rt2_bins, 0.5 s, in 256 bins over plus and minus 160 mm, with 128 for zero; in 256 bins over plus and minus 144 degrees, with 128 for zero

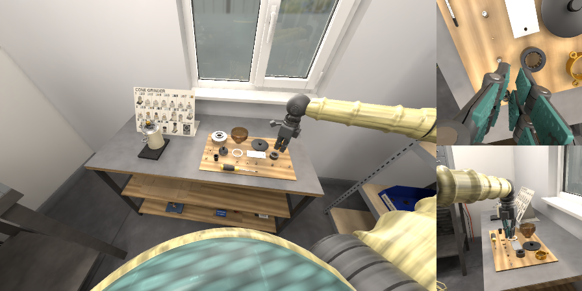R 551 -463 143, 1 0 -100, 57 -82 1, 11. Camera 129 -24 666, 69 -18 -70, -26 -97 0

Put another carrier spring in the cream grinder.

0 174 205 145 128 128 119 235
